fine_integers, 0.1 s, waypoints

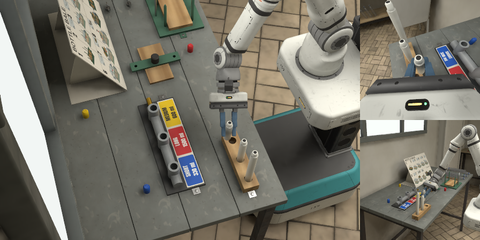R 478 192 115, 24 76 -60, 95 -30 0, 21. Base. Camera 937 976 1617, -19 -49 -85, -94 34 1
47751,19213,11537,-19519,-14280,-9704,2053,0,0,0

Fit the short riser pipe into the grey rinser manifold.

53516,20301,13034,-19262,-14363,-9759,0,27,0,1
